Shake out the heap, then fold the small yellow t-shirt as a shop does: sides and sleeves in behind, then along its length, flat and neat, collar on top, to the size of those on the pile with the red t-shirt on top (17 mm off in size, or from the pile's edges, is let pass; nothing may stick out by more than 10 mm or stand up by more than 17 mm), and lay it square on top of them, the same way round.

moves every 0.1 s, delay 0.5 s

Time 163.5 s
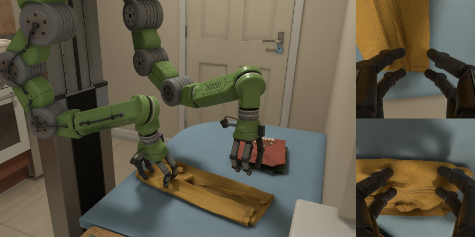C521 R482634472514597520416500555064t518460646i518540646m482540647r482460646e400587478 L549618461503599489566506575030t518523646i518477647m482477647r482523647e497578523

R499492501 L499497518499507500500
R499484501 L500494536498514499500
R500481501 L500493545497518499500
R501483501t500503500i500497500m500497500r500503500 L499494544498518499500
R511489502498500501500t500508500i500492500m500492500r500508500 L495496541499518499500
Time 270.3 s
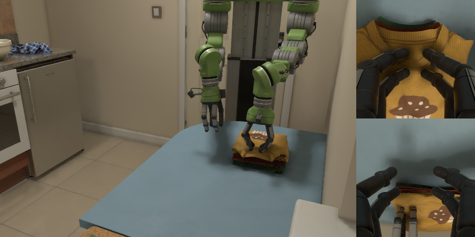C521 R532614529511598486535510593052t519466647i518534647m482534647r482466647e537580609 L568625507495600494406498535018t518517647i518483646m482484647r482516646e608564579

L501485502
L501481501
L501479500t500505500i500495500m500495500r500505499
L501478498498500501500t500511500i500489500m500489500r500510499
L502479496497500502500t500515500i500485500m500485500r500514499
L502480495
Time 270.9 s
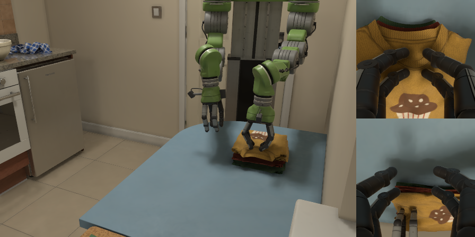C521 R532614529511598486535510593052t519466647i518534647m482534647r482466647e537580609 L568622507495600494406498535018t518517647i518483646m482483647r482518648e608563579

L501479495498500502500
L501479495497500502500r500502500
L501484497
L501491500499500501500
hold
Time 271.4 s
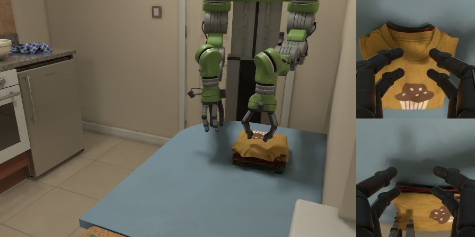C521 R532614529511598486535510593052t519466647i518534647m482534647r482466647e537580609 L568612505494599491406497535045t518531647i518470647m482470647r482531647e608559579

hold
hold
hold
L510502497t500497500i500503500m500503500r500497500
L519505494501500501500t500498500
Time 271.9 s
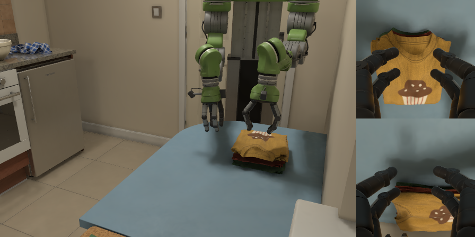C521 R532614529511598486535510593052t519466647i518534647m482534647r482466647e537580609 L568605504491599488407496535049t518533647i518467647m482467647r482533647e609557579

L524507492502500502500t500494498i500508498m500509498r500491498
L524507492502500503500t500497500i500503500m500503500r500497500
L524507492t500495499i500506499m500506499r500494499
L522506493501500502500t500500501i500499501m500499501r500501501
L513503496
hold
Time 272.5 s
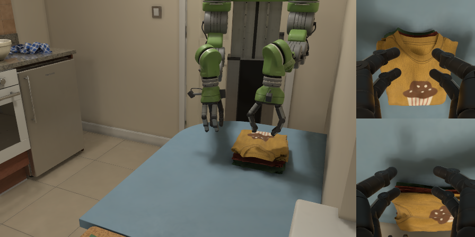C521 R532614529511598486535510593052t519466647i518534647m482534647r482466647e537580609 L574607501490599489407494535044t518530646i518471646m482471647r482529647e612558577

hold
Lm500499500
L501500501t500497500i500503500m500503500r500497500
L503502501500500499500t500491500i500508500m500509500r500491500
L504505502501500499500t500496500i500503500m500503500r500498500
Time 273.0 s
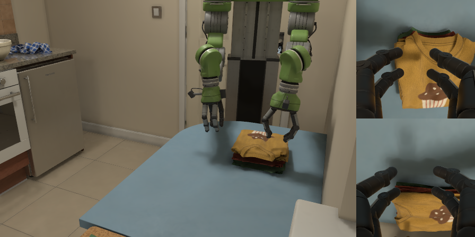C521 R532614529511598486535510593052t519466647i518534647m482534647r482466647e537580609 L582610498487599491407491535039t518528647i518473646m482473647r482527647e617560575

L505507502501500499500t500495499i500507499m500508498r500492498
L505507502501500498500t500498500i500502500m500503500r500497500
L505507502t500495500i500504500m500505500r500495500
L504506502500500498500i500504501m500503501r500497501
L505507502t500496500i500504500m500503500r500497500
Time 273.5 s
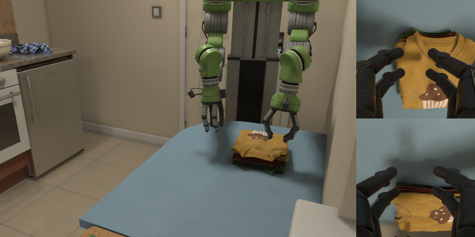C521 R532614529511598486535510593052t519466647i518534647m482534647r482466647e537580609 L583611498488599492407492535029t518522647i518477647m482478647r482522647e617560575

L504507502501500499500t500496499i500506498m500506498r500494498
L502513502t500499500i500502500m500501500r500499500
L499518502
L498522503
L498519503499500500500
